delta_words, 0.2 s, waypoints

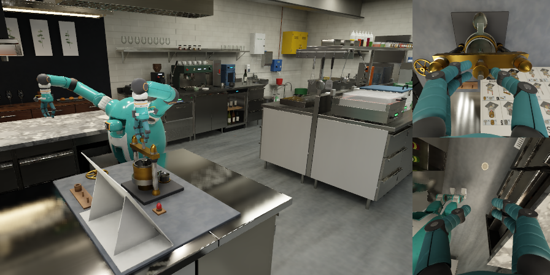R -1046 401 1784, 0 100 1, -90 0 43, 37, tips 0 -28 145, 12 26 147, -12 27 147. L -288 374 1193, 0 100 -1, 60 -1 -80, 34, tips 0 26 145, 12 -25 146, -12 -25 147. Base. Camera 658, 0 30 95, 100 0 0

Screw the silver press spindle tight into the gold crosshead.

R right 0 open 1t500500500i500500500m500500500 L ccw 26 open 1t500500500i500500500m500500500
